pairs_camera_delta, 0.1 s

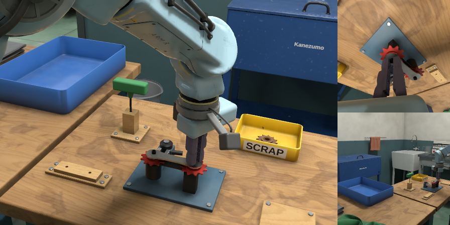R 43 75 663, -4 87 48, -77 29 -58, 6. Camera 1272, 4 -88 -48

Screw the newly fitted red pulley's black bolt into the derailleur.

position x=-1 y=-1 z=+1 rotation rx=-1.2 ry=+23.4 rz=+12.9 grip=-6
